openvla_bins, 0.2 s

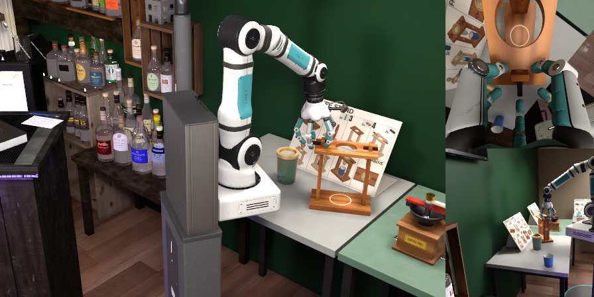R 330 -29 2050, 10 91 41, -91 25 -33, 74, tips 0 -45 147, 43 -14 147, 26 36 147, -26 36 147, -43 -14 147. Base. Camera 1110, 1 -90 -43

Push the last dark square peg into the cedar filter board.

135 129 126 128 128 128 120 128 128 128 128 128 128 128 128 128 128 128 128 128 128 128 128 128 128
